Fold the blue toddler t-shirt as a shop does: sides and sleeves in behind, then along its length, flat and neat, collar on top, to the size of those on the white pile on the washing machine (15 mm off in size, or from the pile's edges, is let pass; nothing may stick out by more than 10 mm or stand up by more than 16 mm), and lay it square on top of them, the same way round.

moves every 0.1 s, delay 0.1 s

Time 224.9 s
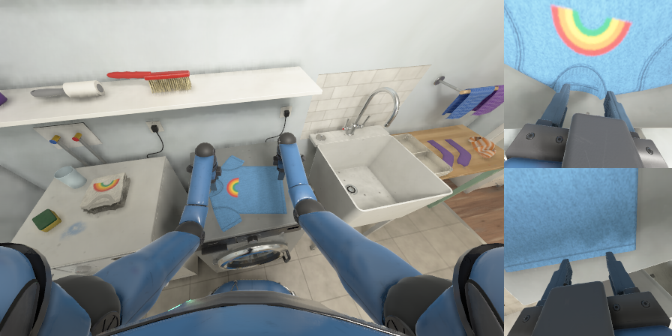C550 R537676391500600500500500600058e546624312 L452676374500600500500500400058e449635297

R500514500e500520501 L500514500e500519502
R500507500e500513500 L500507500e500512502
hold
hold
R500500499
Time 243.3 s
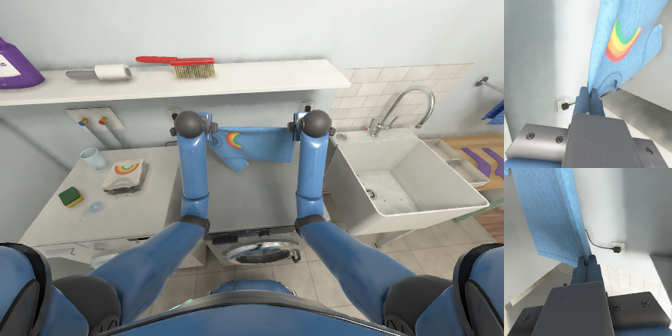C550 R542603394499565576499424565005e548631305 L458604393500565576500576435004e453631303

B491511527
hold
hold
hold
hold
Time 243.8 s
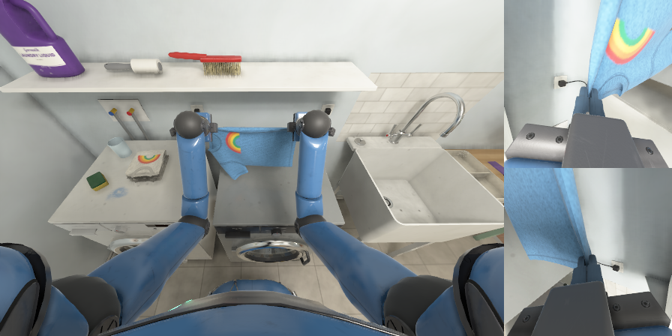C550 R542604394499565576500424565005e545631304 L457603393500565576499576435004e451631303

hold
hold
hold
hold
hold
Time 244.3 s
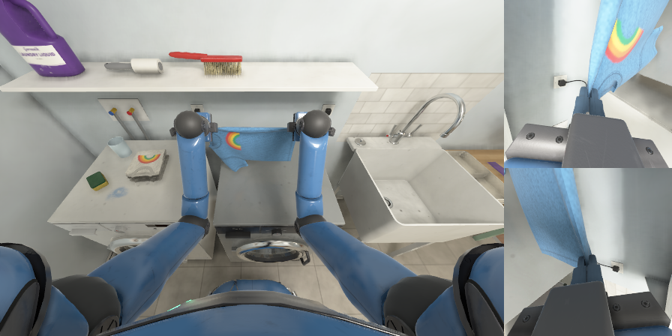C550 R542603394499565576500424565005e548631305 L458603393500564576500576436004e453631304

hold
hold
hold
hold
hold
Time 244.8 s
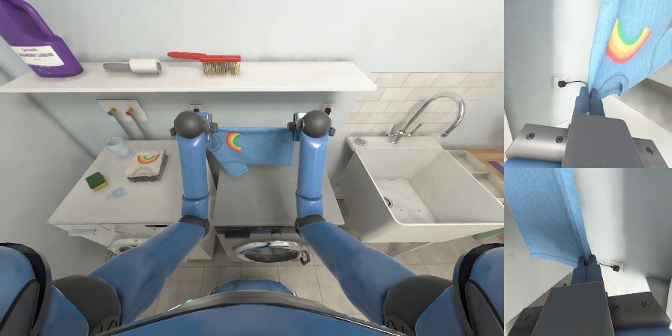C550 R542603394499565576500424565005e548631305 L458603393500565576500576435004e453631304

hold
hold
hold
hold
hold
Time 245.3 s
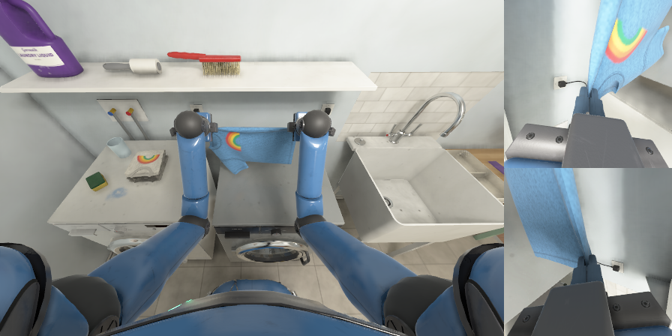C550 R542603394499565576500424565005e548631305 L458603393500565576500576435004e453631303

hold
hold
hold
hold
hold
